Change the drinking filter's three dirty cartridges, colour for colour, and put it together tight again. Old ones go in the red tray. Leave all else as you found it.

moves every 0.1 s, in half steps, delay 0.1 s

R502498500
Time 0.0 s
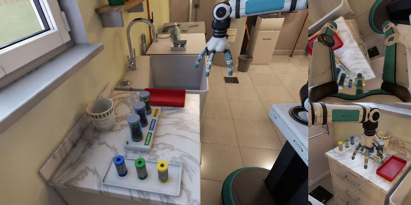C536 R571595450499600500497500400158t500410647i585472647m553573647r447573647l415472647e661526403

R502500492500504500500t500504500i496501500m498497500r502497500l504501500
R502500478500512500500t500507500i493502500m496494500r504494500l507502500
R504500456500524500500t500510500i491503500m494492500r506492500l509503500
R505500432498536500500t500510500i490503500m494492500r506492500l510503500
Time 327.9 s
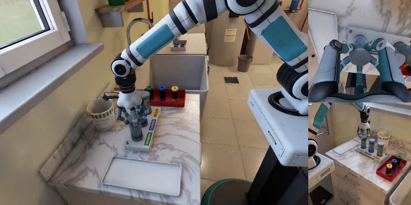C536 R470622391500600500588500548050t500468646i532489645m519528646r481527645l470490646e560510382

R502496502500572500500
R502496502498530500500
hold
R504496504500500500500
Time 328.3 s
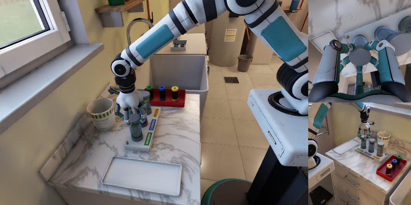C536 R470622391500600500600500507050t500468646i532489645m519528646r481527645l470490646e560510382

hold
Rt500530484i463513476m478466476r522468476l539511475
R502496502498498500500t500514494i481507492m489483492r511484492l519506492
R502496502500496500500t500499500i499500500m500499500r500500501l501500500
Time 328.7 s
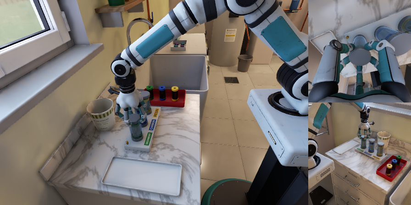C536 R470622391500600500600500507050t500468646i532489645m519528646r480527645l470490646e560510382

R504496502500496500500i501500500m501500500r500501500l499500500
R504498502500496500500m501500500
Rt500500499r500500499l500500499
R502498502500498500500t500499499i501500499m501501499r500501499l500500499
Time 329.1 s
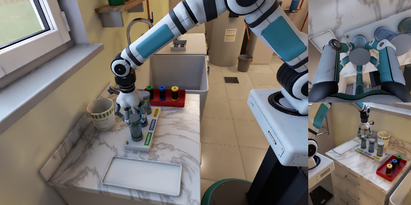C536 R470621391500600500600500510055t500465647i534489646m520530646r479528646l467489647e560510382

R502498502498486500500t500495500i504499500m503504500r498504500l495499500
R502498502498468500500t500494500i506498500m504504500r497505500l494498500
R504498502500442500500t500496501
R504498502500416500500i502499500m502501500l498499500
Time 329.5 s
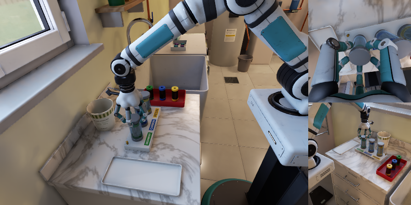C536 R470621391501600499596500527064t500460646i538488646m523533646r477532646l463488646e560510383

R502498502500402502500i500500501
R502498502500398502500r500500501
R502498502500398500500
R502498502498398500500
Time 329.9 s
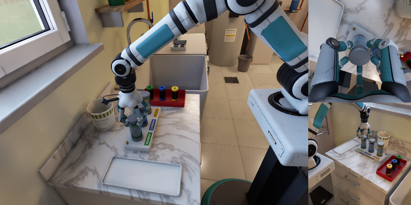C536 R471621391500600500552500585066t500460647i539487647m524533646r475534646l461487646e560510382

R502498502498398500500m500500501
R504498502500398500500
R504498500500398500500
R502498500500398500500
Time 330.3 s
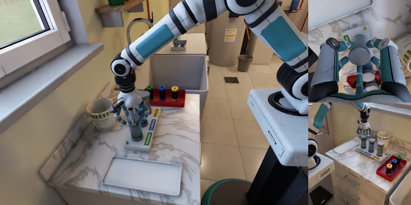C536 R471621391500600500477500597066t500460647i539487647m524534647r476533647l461487646e560510383

R502498502500398500500
R502498502498398500500
R502498502498398500500
R502498502500398502500
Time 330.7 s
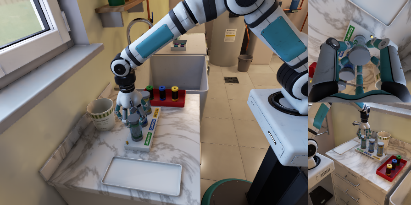C536 R470621391501600500410501544066t500460647i539487647m524534647r476533647l461487646e560510383

R504498502500398502500
R504498502500398500500
R502498502500398500500
R502498502500398500500
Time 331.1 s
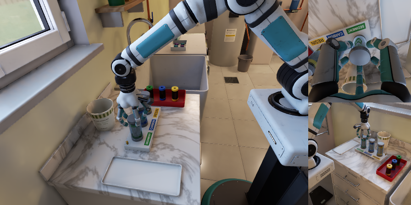C536 R471621391500600500403500478066t500460647i539487647m524534647r476533647l461487646e560510382

R502498502500398500500
R502498500500398500500
R502498500498398500500
R502498502498398500500
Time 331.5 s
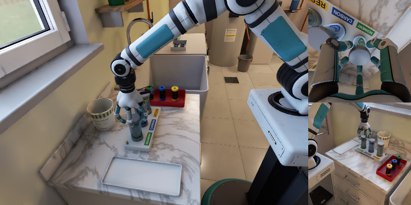C536 R470621391500600500447500415066t500460647i539487647m524534647r476533647l461487646e560510382

R502498502500398502500
R504498502500398502500
R504498502500398500500
R502498502500398500500
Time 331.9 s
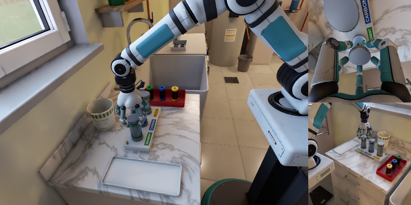C536 R471621391500600500522500402066t500460647i539487647m524534647r476533647l461487646e560510382

R502498502500398500500
R502498502500400500500
R502498502500430502500
R504498500498470502500
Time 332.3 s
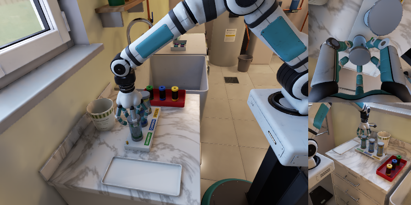C536 R470621391501600500582500443066t500460647i539487647m524534647r476533647l461487646e560510382

R504498502
R502498502500500500500
Rt500501500i499500500m499499500r501499500
R502498502500502500500t500505500i496502500m497496500r503496500l503501501
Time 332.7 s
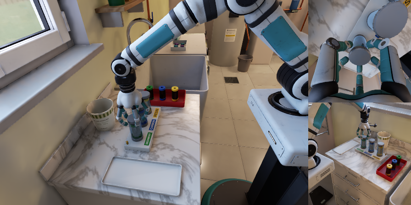C536 R470621391500600500586500449066t500460647i539487647m524534647r476533647l461487646e560510383

R502498502500504500500t500506500i495502500m497495500r503496500l504501501
R502498502500506500500t500506500i495502500m497495500r503496500l505501500
R504498502500508500500t500506500i495502500m496495500r503496500l506502500
R504498502500524500500t500501500i495502500m499499500r503495500l506502500
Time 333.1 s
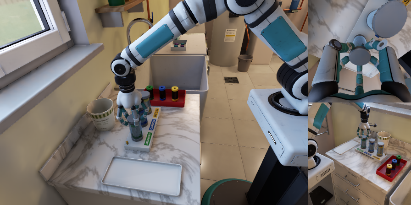C536 R470621391500600500584500445055t500466647i534489647m521529647r479529647l466489647e560510383

R502498502500546500500i499500500r501499500l505502500
R502500500500570500500t500511496i487504495m491488495r508489495l512504495
R504500502500588500500t500524489i471510484m480473483r518475484l528509484
R504500502500596500500t500534481i458514471m472463470r526464471l541513471
